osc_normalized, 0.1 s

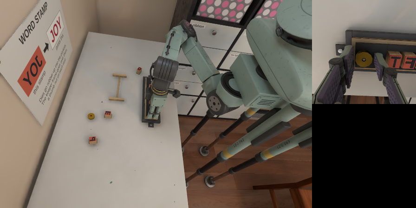R 525 31 48, 0 0 -100, 5 -100 0, 34. Base. Camera 634 431 658, -16 -57 -80, -98 3 18

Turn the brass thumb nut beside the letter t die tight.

[0.000, 0.001, 0.003, -0.001, 0.001, 0.332, 0.43, 0.000, 0.000, 0.000]
